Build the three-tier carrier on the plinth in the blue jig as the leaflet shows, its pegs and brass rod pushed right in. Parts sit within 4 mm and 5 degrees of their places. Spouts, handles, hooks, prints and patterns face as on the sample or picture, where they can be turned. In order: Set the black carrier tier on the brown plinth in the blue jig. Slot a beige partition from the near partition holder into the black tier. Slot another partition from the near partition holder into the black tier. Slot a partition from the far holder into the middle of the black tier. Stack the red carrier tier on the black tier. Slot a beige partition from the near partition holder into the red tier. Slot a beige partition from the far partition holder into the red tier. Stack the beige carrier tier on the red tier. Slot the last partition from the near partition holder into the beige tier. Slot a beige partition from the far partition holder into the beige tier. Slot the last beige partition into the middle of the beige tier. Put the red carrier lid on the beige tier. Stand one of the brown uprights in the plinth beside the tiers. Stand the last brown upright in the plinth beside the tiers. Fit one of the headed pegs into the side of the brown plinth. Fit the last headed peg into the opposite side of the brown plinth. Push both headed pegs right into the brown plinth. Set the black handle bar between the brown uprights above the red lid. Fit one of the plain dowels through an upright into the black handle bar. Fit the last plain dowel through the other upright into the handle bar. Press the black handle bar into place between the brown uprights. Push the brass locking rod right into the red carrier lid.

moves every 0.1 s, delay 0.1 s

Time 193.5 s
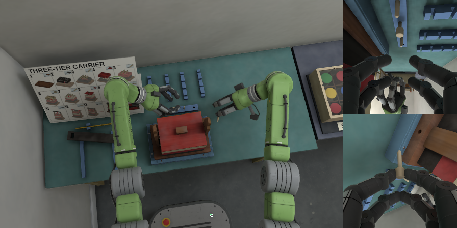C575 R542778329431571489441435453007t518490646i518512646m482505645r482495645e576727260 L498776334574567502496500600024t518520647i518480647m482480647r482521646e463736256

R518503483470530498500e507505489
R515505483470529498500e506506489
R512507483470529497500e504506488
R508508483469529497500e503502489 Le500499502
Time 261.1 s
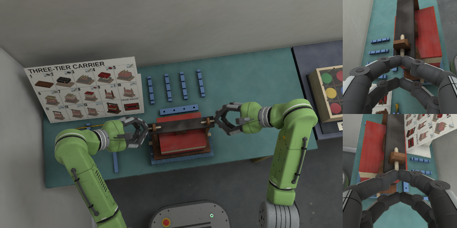C575 R536735309429569516488465593000t518492644i518503644m482505643r482495643e573728231 L472735300564569535513534407000t518508644i518497644m482494644r482505644e464714212

Ri500502501
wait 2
Rt500505498i500493497m500492497r500508497 L500499499t500496498i500507496m500508496r500492496
Rt500515493i500480489m500479489r500521489 Lt500487494i500519489m500521489r500479489
Rt500521489i500472481m500471481r500529481 Lt500480489i500528481m500529481r500471481
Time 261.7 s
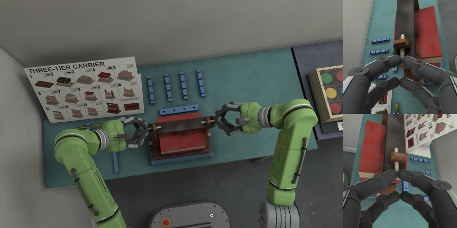C575 R536735309429569516488465593000t518490644i518504645m482507644r482493644e573728231 L472735300564569535513534407000t518510644i518496645m482493644r482507644e464714212

Rt500513494i500481489m500481489r500519489 Lt500488494i500518489m500519489r500481489
Rt500505498i500491496m500491496r500509496 Lt500496498i500508496m500509496r500491496
Rt500498501i500501501m500501501r500499501 Lt500503501i500498501m500499501r500501501
Rt500498501i500502501r500499501 Lt500503501m500499501r500501501
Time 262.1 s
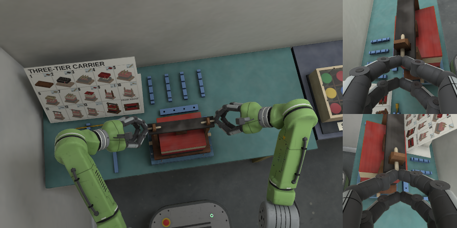C575 R536735309429569516488465593000t518492644i518503644m482505644r482495644e573728231 L472735300564569535513534407000t518508643i518497644m482495644r482505644e464714212

Rt500498500r500499500 Li500498501
Rt500503498i500495497m500494497r500505497 Lt500497498i500504498m500506497r500494497
Rt500513493i500482489m500483489r500518489 Lt500487494i500517490m500518489r500482489
Rt500521488i500472481m500473481r500527481 Lt500480489i500527481m500527481r500473481
Rt500513493i500481489m500482489r500519489 Lt500484492i500522486m500523485r500477485
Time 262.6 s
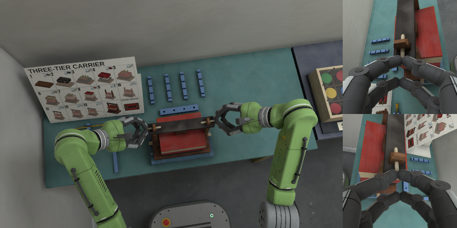C575 R536735309429569516488465593000t518491644i518503644m482505644r482494644e573728231 L472735300564569535513534407000t518509643i518497644m482494644r482506644e464714212

Rt500505498i500491496m500492496r500509496 Lt500492496i500513493m500513493r500487493
Rt500498501i500501501m500502501r500498501 Lt500499500i500503499m500503499r500497499
Rt500497501i500502502m500502502r500498502 Lt500504501i500497502m500497502r500503502
Ri500502501r500498501 Lr500502501
Rt500503498i500496498m500495498r500505498 Lm500499501
Rt500513494i500482490m500482490r500519490 Lt500492497i500511494m500513494r500487494
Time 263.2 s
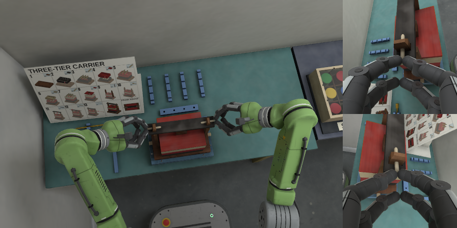C575 R536735309429569516488465593000t518489645i518505645m482508645r482492645e573728231 L472735300564569535513534407000t518511644i518495645m482492644r482507644e464714212

Rt500520489i500473481m500472481r500528482 Lt500482491i500524485m500525485r500475485
Rt500516491i500478485m500477485r500523485 Lt500480489i500527481m500528481r500472481
Rt500508495i500487492m500486492r500513492 Lt500487494i500518490m500520489r500481489
Rt500501500i500497499m500496499r500503499 Lt500495498i500509496m500510495r500491496
Rt500497501i500503501m500502501r500497501 Lt500502501i500498501m500500501r500501501
